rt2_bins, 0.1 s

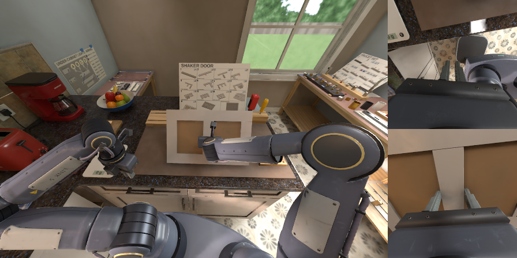R 516 80 1068, 77 19 -61, 25 -97 1, 57. L 202 329 1122, 0 -1 -100, 1 -100 1, 12. Base. Head 16 45. Camera 51 25 1597, 68 20 -71, 28 -96 0

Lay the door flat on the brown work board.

0 124 127 123 125 142 127 146 128 128 128 128 128 128 227 128 128 128 128 128
